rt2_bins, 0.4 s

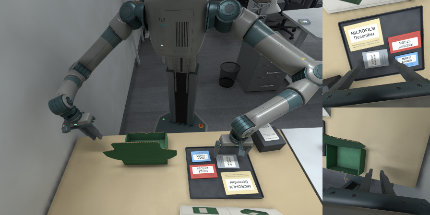R 604 -317 179, -5 20 -98, 24 -95 -20, 28. L 489 359 65, 0 0 -100, 23 -97 0, 126. Base. Camera 924 197 883, -62 -25 -74, -28 96 -9

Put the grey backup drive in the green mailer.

0 128 128 128 128 128 128 199 128 128 102 128 128 128 4 128 128 128
